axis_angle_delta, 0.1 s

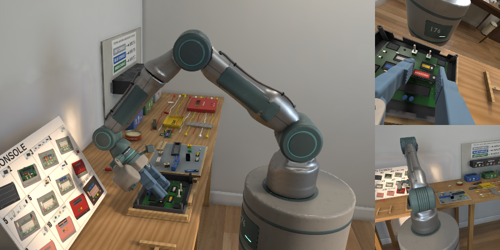R 431 -77 40, -65 32 -69, 36 93 9, 50. Base. Camera 590 947 660, -21 -91 -35, -98 21 4

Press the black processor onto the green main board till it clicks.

position: -0.1 0.0 -0.8; rotation: -1.00 -0.04 0.04 0.3; gripper: 4.5
